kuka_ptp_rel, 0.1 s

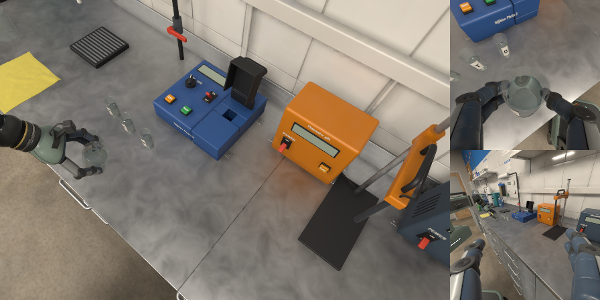R joints 13 95 147 80 -108 3, 580 -54 305, -9 98 -19, 100 8 -2, 126, tips 0 -75 146, 12 74 147, -12 74 147. L joints 90 91 17 32 -85 9, 178 630 102, 53 9 -84, 17 -99 0, 48, tips 0 33 145, 12 -32 146, -12 -33 147. Torso joints 674. Camera 442 288 721, 9 48 -87, 99 -10 4

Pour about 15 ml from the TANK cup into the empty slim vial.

L: PTP_REL {A1 0.87, A2 0.20, A3 12.7, A4 -1.76, A5 -0.50, A6 0.92}
L: GRIP(33.4)
